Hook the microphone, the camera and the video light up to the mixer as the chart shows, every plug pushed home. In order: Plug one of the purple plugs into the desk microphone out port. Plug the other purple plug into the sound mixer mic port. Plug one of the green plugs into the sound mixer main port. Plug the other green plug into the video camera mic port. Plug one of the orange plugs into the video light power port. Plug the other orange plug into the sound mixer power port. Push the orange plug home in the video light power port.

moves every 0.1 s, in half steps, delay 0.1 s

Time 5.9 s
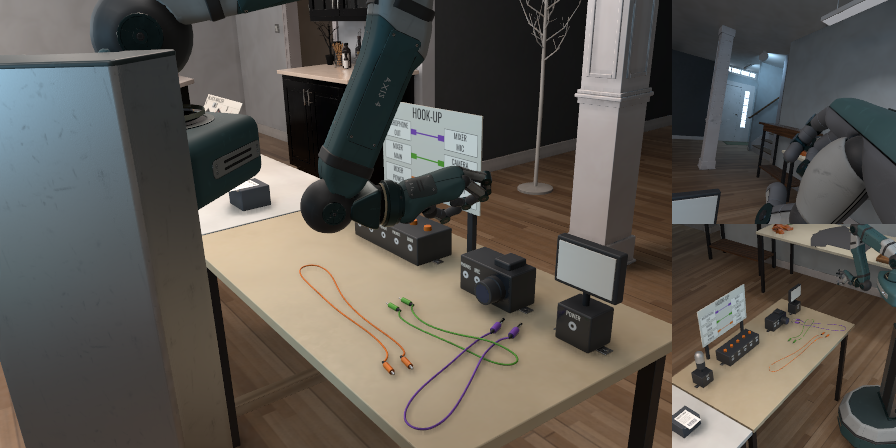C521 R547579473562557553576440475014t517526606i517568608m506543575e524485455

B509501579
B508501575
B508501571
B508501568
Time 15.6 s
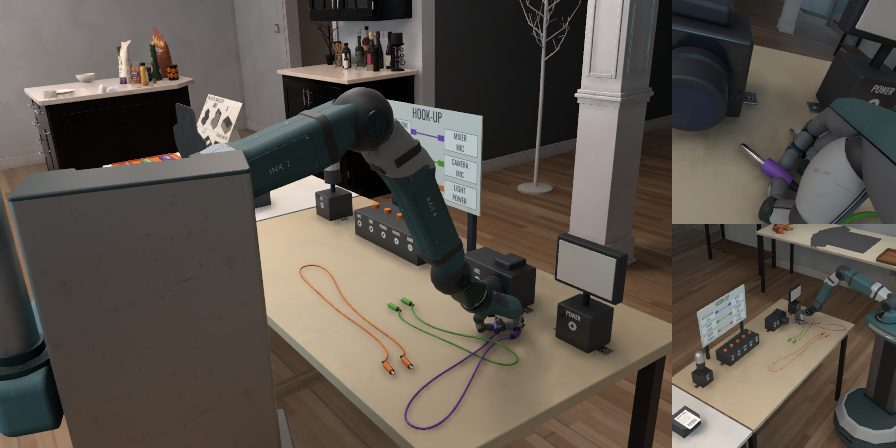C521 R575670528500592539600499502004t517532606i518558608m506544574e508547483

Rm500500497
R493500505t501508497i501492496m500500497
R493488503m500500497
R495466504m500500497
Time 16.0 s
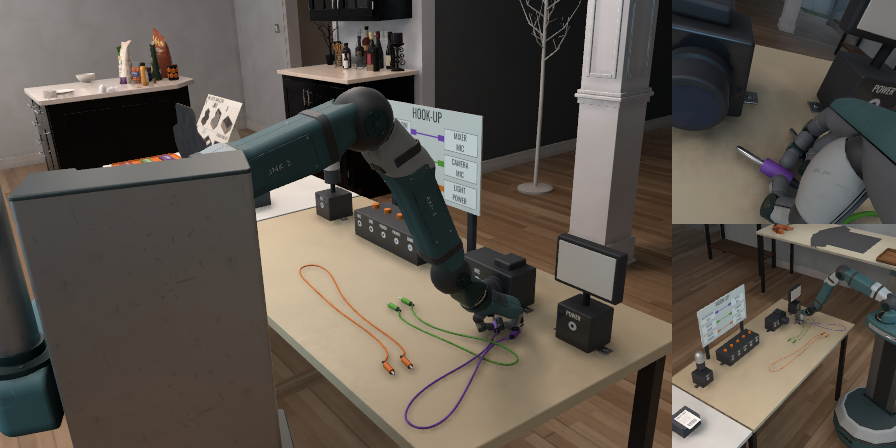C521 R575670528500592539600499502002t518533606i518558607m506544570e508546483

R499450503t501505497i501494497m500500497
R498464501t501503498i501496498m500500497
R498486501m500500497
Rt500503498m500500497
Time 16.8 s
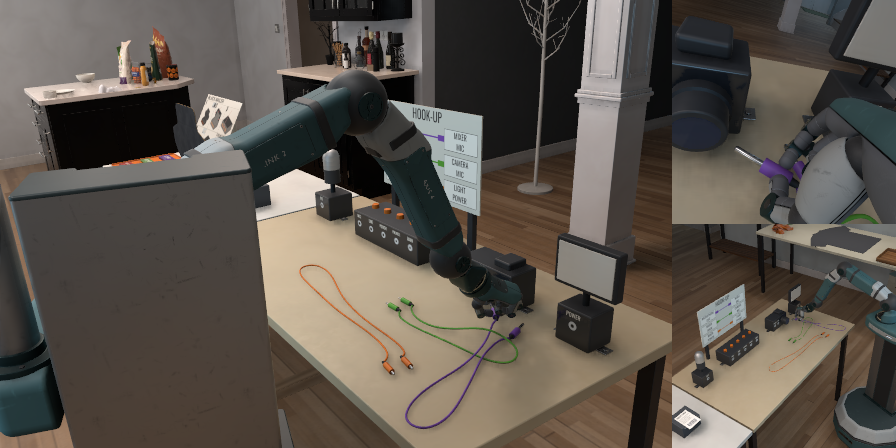C521 R574662528499592539600500502003t518534606i519558608m506545564e506540482

R479496487
R461492475
R446490466
R435488460
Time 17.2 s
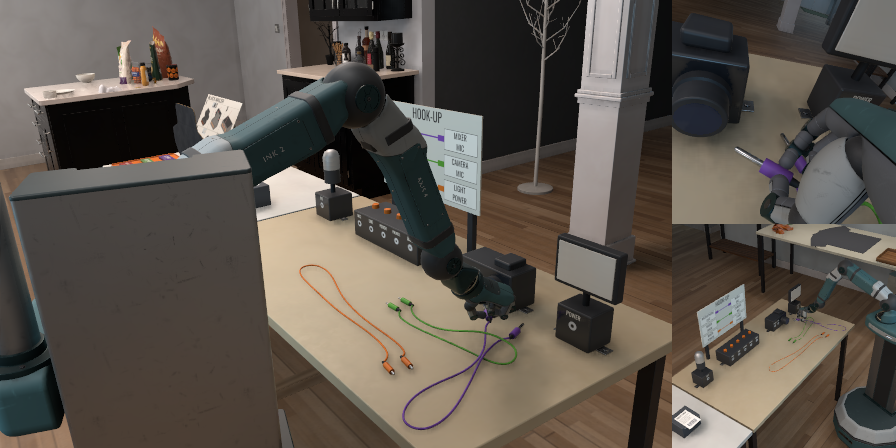C521 R569661525500592539600500502003t518534606i519558608m506545563e505537482

R430488458500502500500t501505498i501495498
R431490460t501506497i501494497
R437490464i501493496
R454492474t501508496i501492496
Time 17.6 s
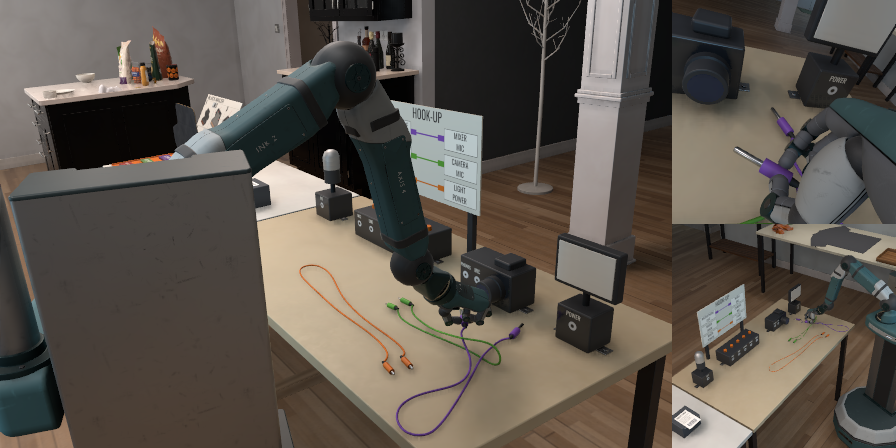C521 R554659516500592539600499501003t518534606i519558608m506545563e502529479

R471496484t501509495i502491495
R486500493t501508496i502492496
R495498498t501505497i501495497
Rt500503498i499496498
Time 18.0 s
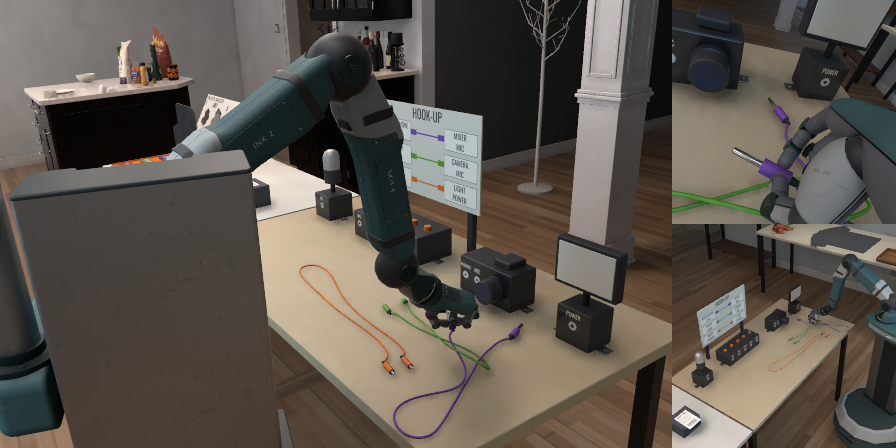C521 R549658513500592539600499501002t518534606i520557608m506545563e501526478

hold
hold
hold
hold
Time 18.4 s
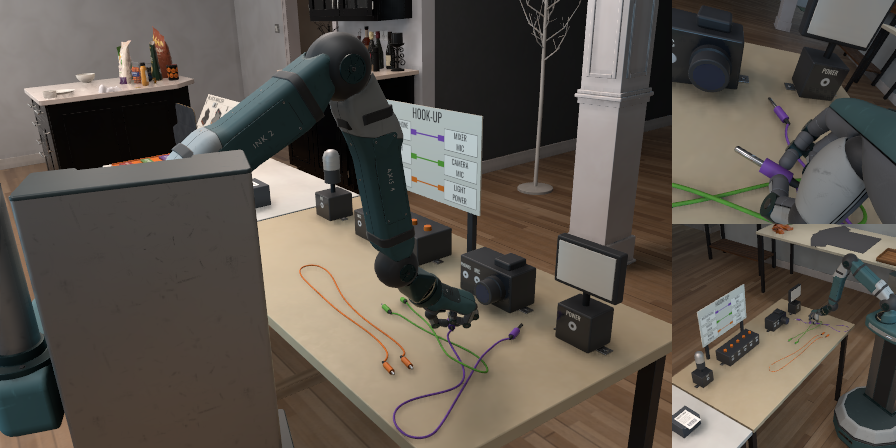C521 R549658513500592539600500501003t518534606i518558608m506545563e500526478

B501500500
B507500500
B517500500
B529500500
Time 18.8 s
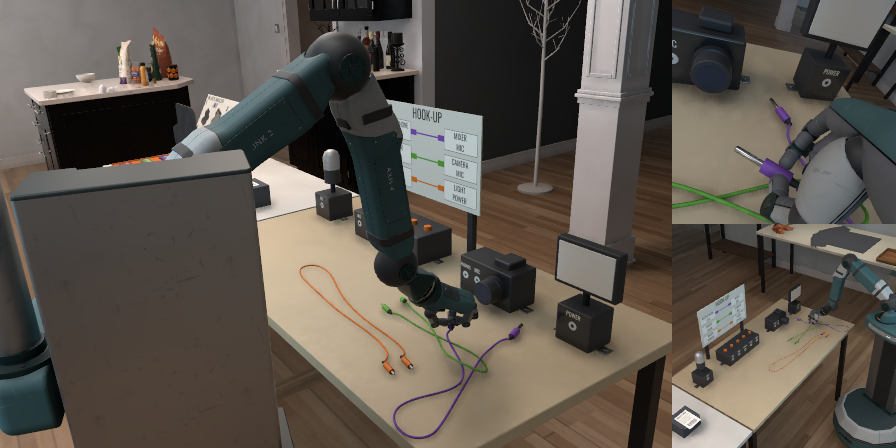C521 R549658514500592539600500501003t518534606i518558608m506545563e500526479

B539500500
B548500500
B555500499
B561500499
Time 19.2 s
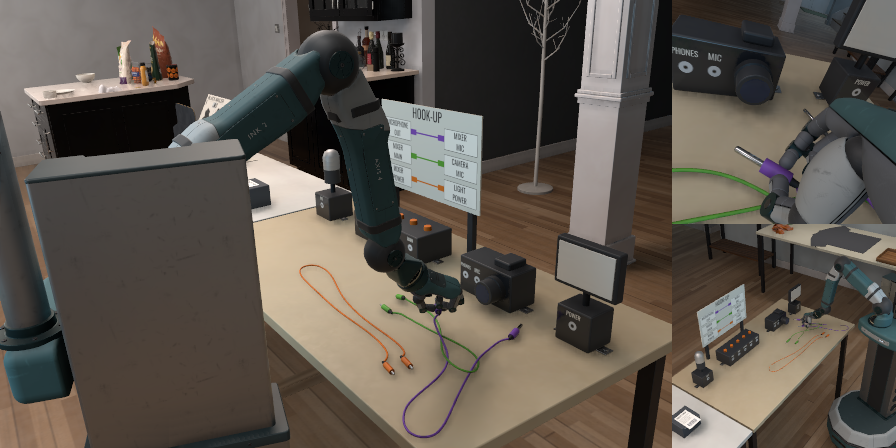C521 R544658531500592539600500501003t518534606i518558608m506545563e496526494

B566500499
B568500500
B569500500
B568500500
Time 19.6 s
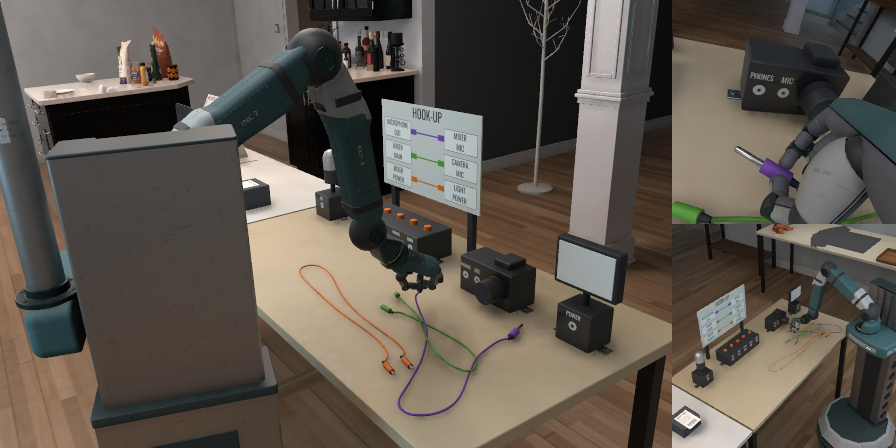C521 R538658558500592539600500501003t518534606i518558608m506545563e490526520

B565500500
B559500500
B553500500
B545500500
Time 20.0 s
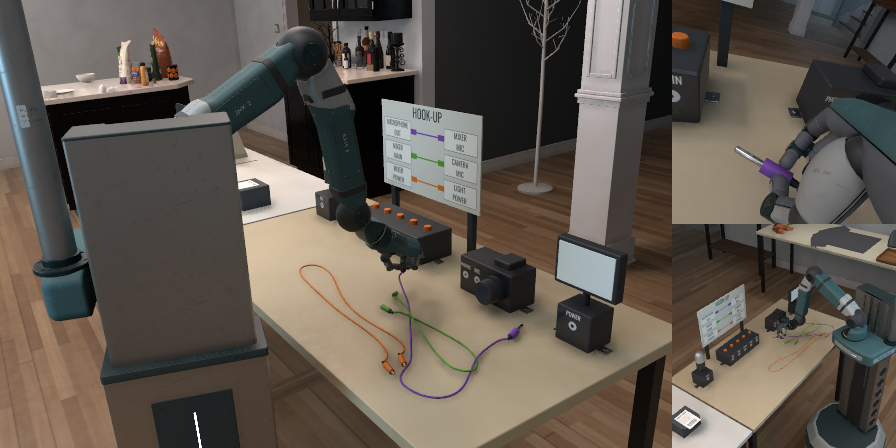C521 R531658584500592539600500501003t518534606i518558608m506545563e483526547

R500500500 B536500500
B525500499
B514500499
B504500497
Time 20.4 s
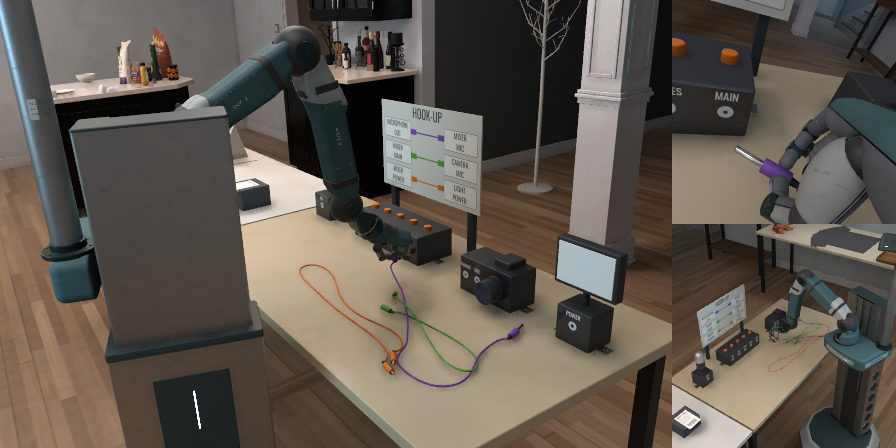C521 R528658598500592539600500501003t518534606i518558608m506545563e480526562

B500500489
B499500475
R500500500 B500500460
B500500447
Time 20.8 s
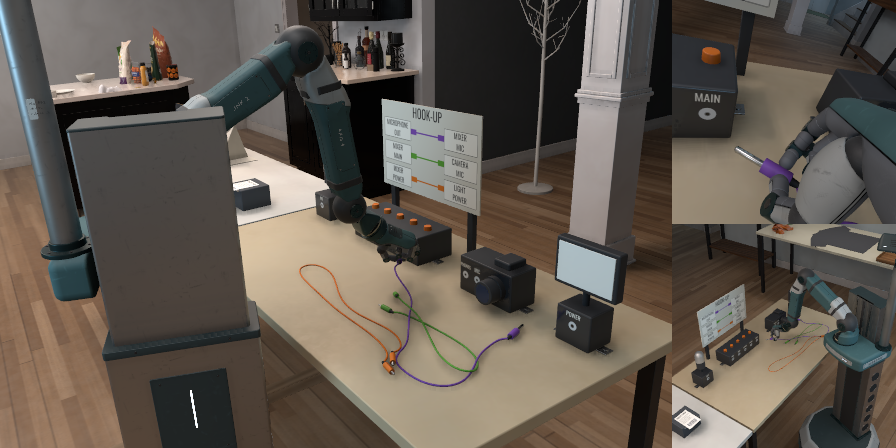C521 R532658592502592539600500496003t518534606i518558608m506545563e481526561

R501500497 B500500437
B500500430
B500500426
R500500500 B500500425
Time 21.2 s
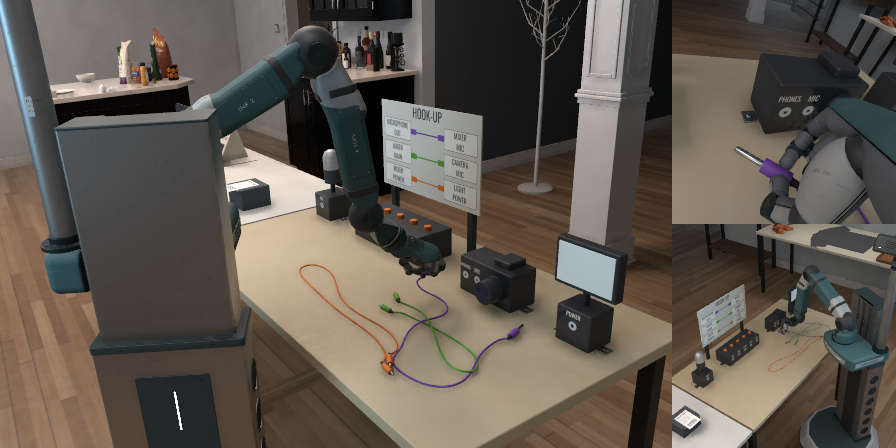C521 R544658569509592538597500477003t518534606i518558608m506545563e488526549

B500500426
Ri501495497 B500500431
B500500440
B500500450
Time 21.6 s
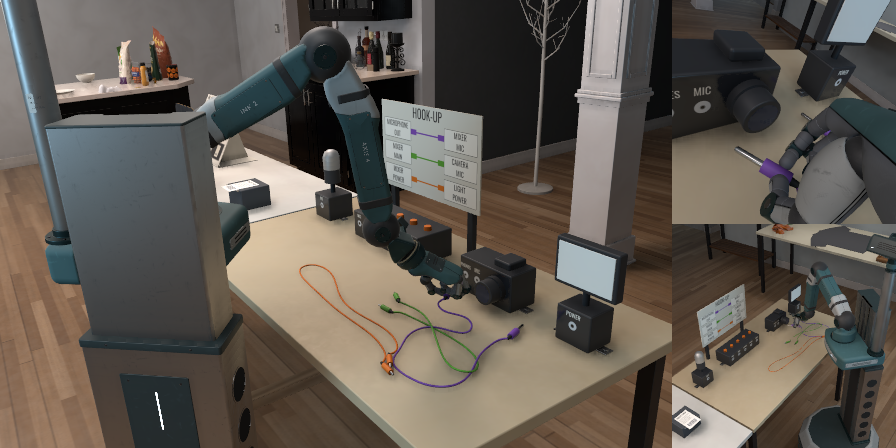C521 R553658542517592535590500457003t518534606i518558608m506545563e494526534

R500500500 B500500462
B500500476
R499500503
hold
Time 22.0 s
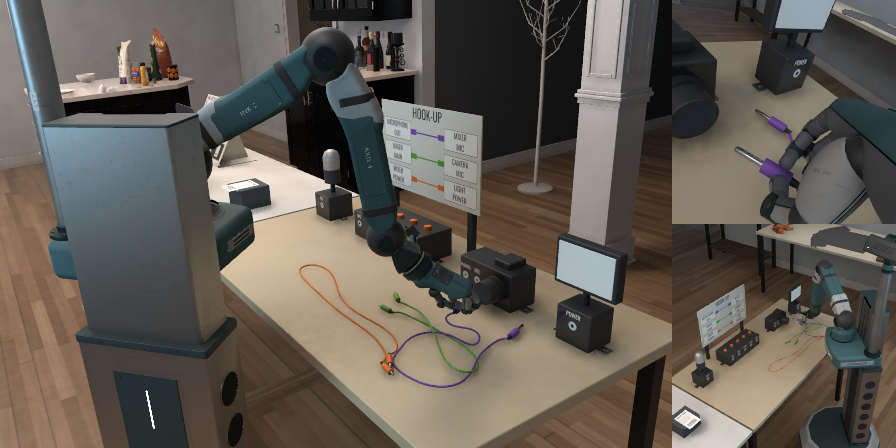C521 R555658528520592533586500449003t518534606i518558608m506545563e496526525

hold
hold
R499500503
R493494514503500501500
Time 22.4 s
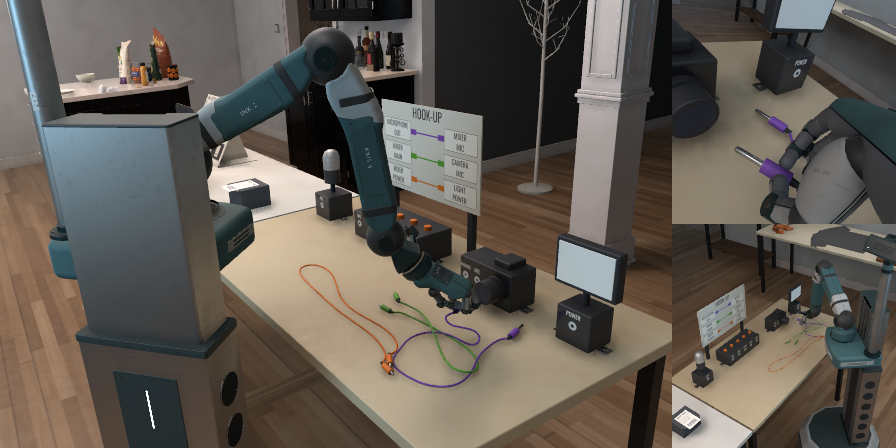C521 R555658529520592533586500449003t518534606i518558608m506545563e496526525

R485488530507502501500
R472480556512502502500
R461474576516502502500
R454470591519502505500
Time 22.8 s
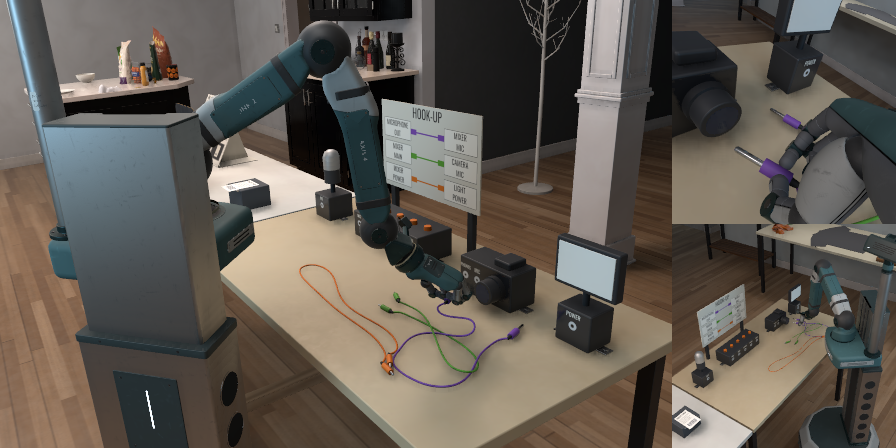C521 R551655538520590539586504448003t518534606i518558608m506545563e494523528

R452470597520502507500t500504498i501494496
R451470599520500507500t501505498i502493496
R450470602520500507500t501506497i502492495
R449472605521498508500t501507496i502491495
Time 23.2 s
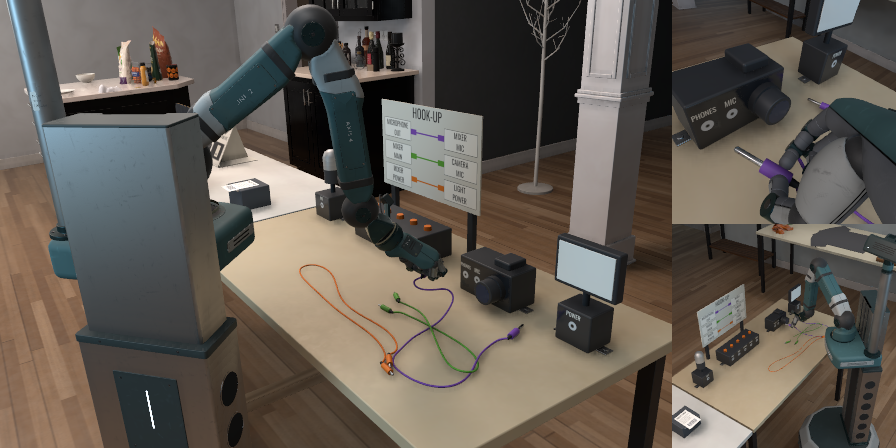C521 R540648557517584552585515449003t518533607i519557608m506545563e488516538

R449474605519498509500t501509496
R450476606519498509500i501490494
R450478606520498511500
R448480607518496512500t501509495
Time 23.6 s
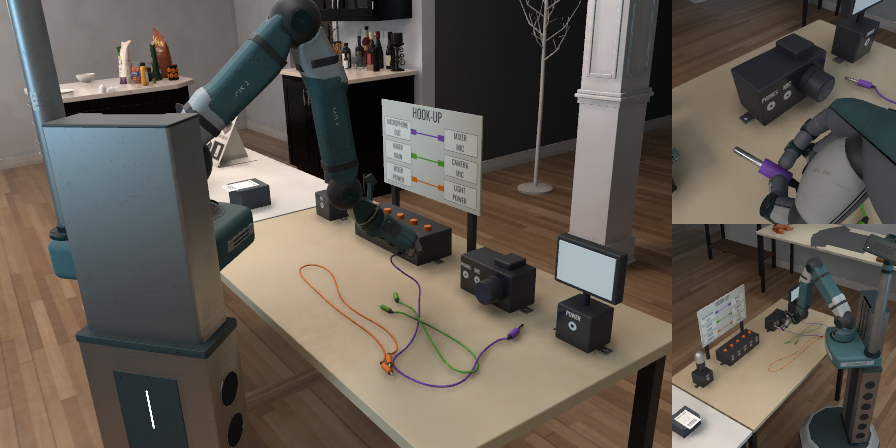C521 R530643579511577563584527453003t518533607i518557608m506545563e481511549

R446484608516496513500
R448486607516496513500
R448490607515498515500
R446494608515498515500
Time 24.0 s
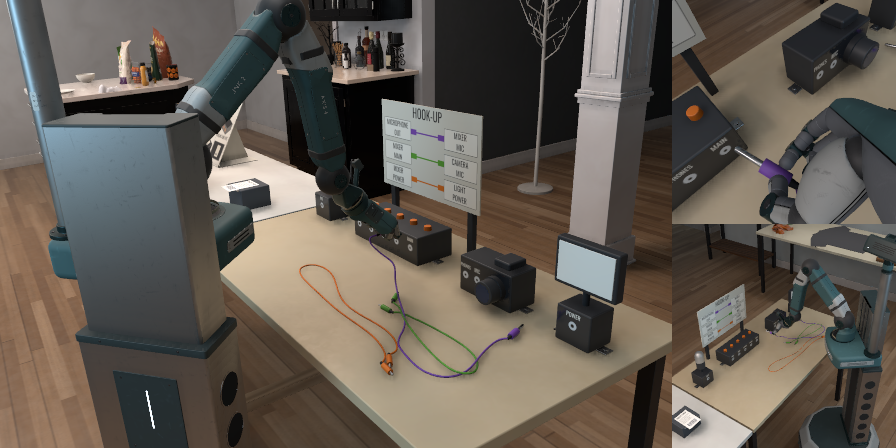C521 R519639601503569572582540458003t518533607i518557608m506545563e473508559

R444496609513498516500
R446500608513498516500
R445504606512500517500
R446506608512500517500
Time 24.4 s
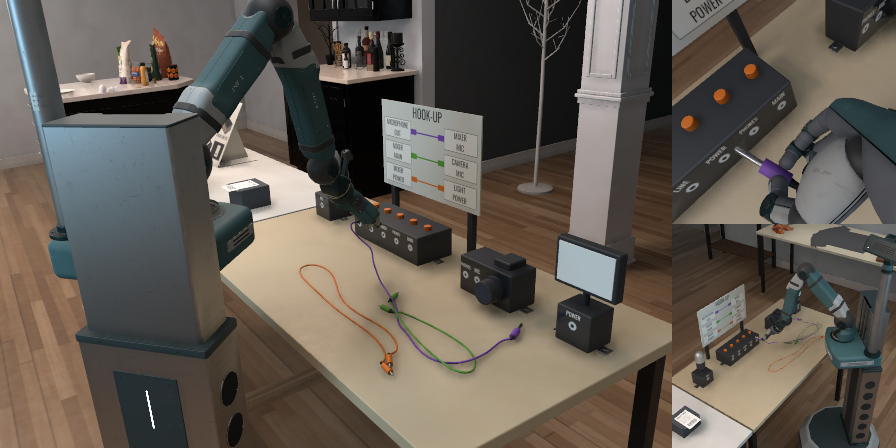C521 R508639623495562578576553463003t518533607i518557608m506545563e467509569

R446508608512502517500
R445514604510504518500
R446516603508504518500
R446518603507504517500
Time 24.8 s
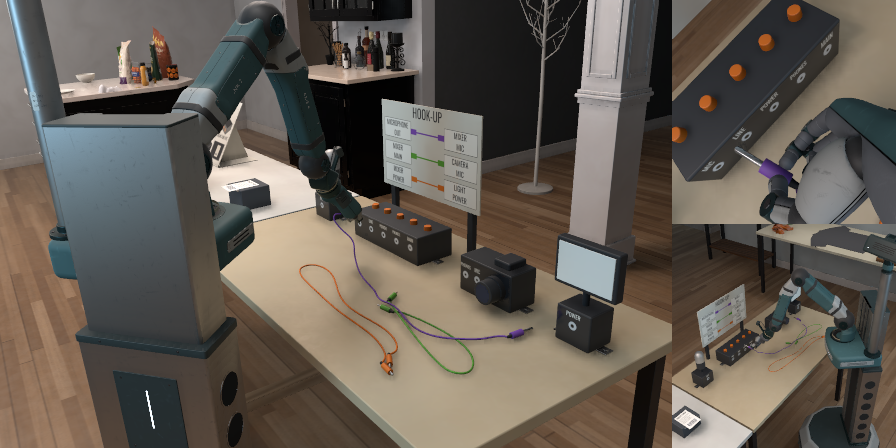C521 R497641645489555583568565466003t518533607i518557608m506545563e461513580

R446522603507504517500
R446524602505506517500
R448526601505508517500
R448528601503510518500
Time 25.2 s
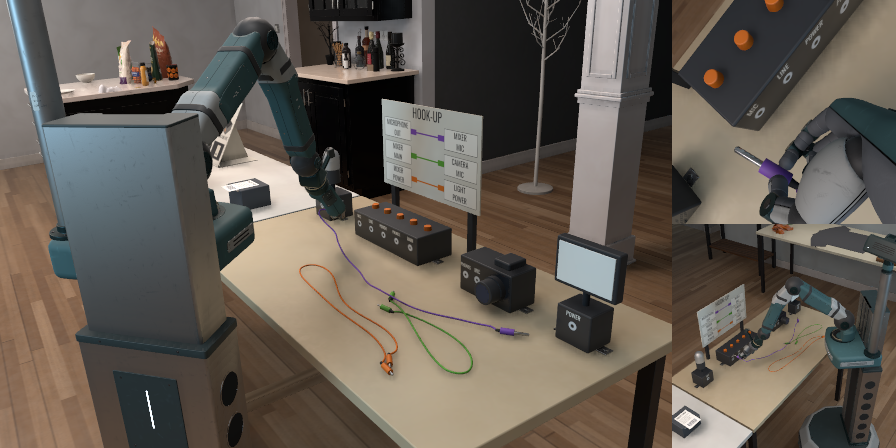C521 R486645667486550586558574466003t518533607i518557608m506545563e455521591

R448530601503510518500
R447530599503510516500
R449532598503510516500
R451532593503512516500
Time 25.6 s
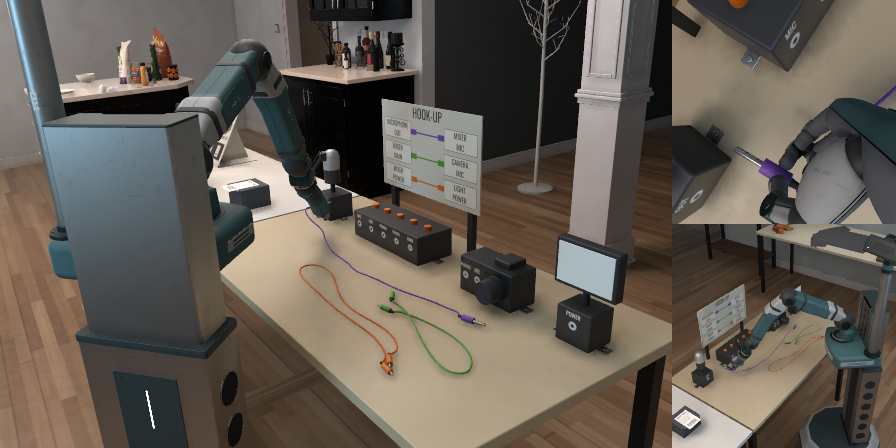C521 R475652689487546588545581464003t518533607i518557608m506545563e449533601

R454530585502512514500
R465522565502508510500
R477514543501506506500
R490506522
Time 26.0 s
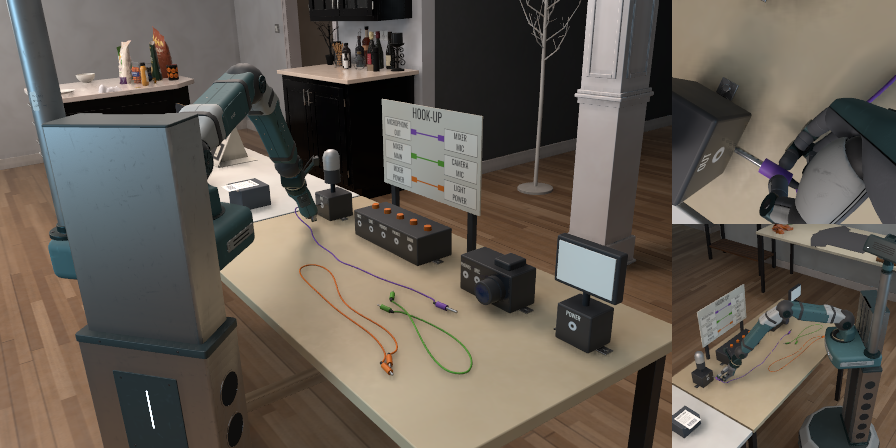C521 R467657705489545589535585461003t518533607i518557608m506545563e444546608

Rt500507496i501494497
Rt500504497i501496498
R499498498
Rt500504498
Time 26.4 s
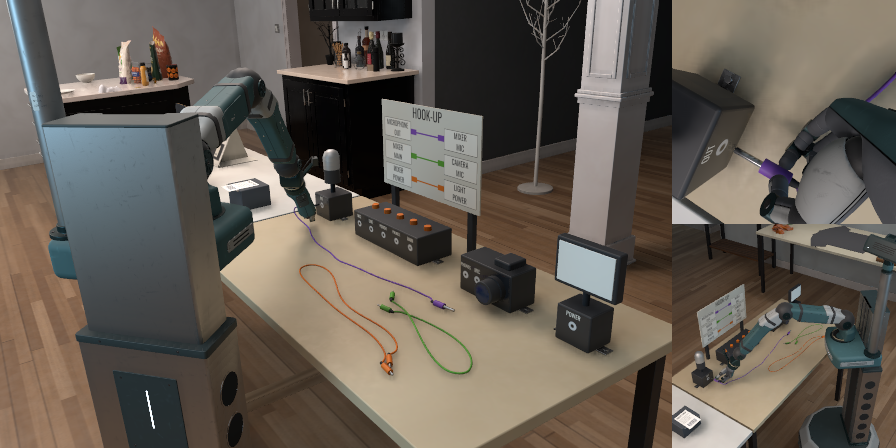C521 R466658707490544589534586461003t518534607i519557608m506545563e443549609

hold
R501500502
R501504506501502502500
R498508512501504502500
